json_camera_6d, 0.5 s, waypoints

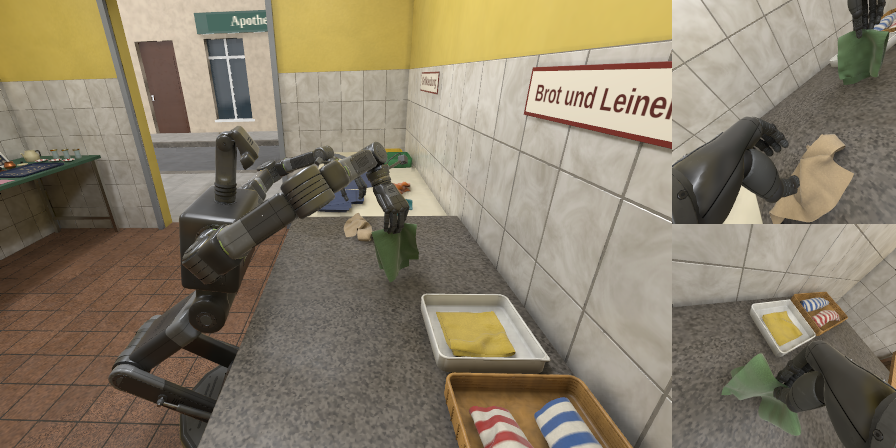R 182 11 984, 8 86 50, 47 41 -78, 0, tips 14 36 125, 22 49 125, 3 51 125, -13 47 122, -27 49 109. L 72 -111 1370, 18 97 17, -90 10 42, 46, tips 15 -17 124, 21 -77 125, 4 -78 125, -12 -78 122, -27 -79 109. Base. Camera 604, -3 -91 -41
{"right": {"position": [0.182, 0.011, 0.984], "rotation": [0.879, -0.296, 0.374, 0.470, 0.407, -0.784], "gripper": 0.000, "thumb": [0.014, 0.036, 0.125], "index": [0.022, 0.049, 0.125], "middle": [0.003, 0.051, 0.125], "ring": [-0.013, 0.047, 0.122], "little": [-0.027, 0.049, 0.109]}, "left": {"position": [0.072, -0.111, 1.370], "rotation": [-0.390, 0.228, -0.892, -0.903, 0.097, 0.419], "gripper": 0.046, "thumb": [0.015, -0.017, 0.124], "index": [0.021, -0.077, 0.125], "middle": [0.004, -0.078, 0.125], "ring": [-0.012, -0.078, 0.122], "little": [-0.027, -0.079, 0.109]}, "base": [0.000, 0.000, 0.000]}

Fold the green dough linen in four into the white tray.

{"right": {"position": [0.170, 0.021, 0.953], "rotation": [0.774, -0.313, 0.550, 0.629, 0.279, -0.726], "gripper": 0.000, "thumb": [0.019, 0.073, 0.106], "index": [0.019, 0.030, 0.116], "middle": [0.005, 0.042, 0.120], "ring": [-0.013, 0.047, 0.121], "little": [-0.028, 0.050, 0.109]}, "left": {"position": [0.072, -0.112, 1.370], "rotation": [-0.390, 0.228, -0.892, -0.903, 0.098, 0.419], "gripper": 0.046, "thumb": [0.015, -0.017, 0.124], "index": [0.021, -0.077, 0.125], "middle": [0.004, -0.078, 0.125], "ring": [-0.012, -0.078, 0.122], "little": [-0.027, -0.079, 0.109]}, "base": [0.000, 0.000, 0.000]}
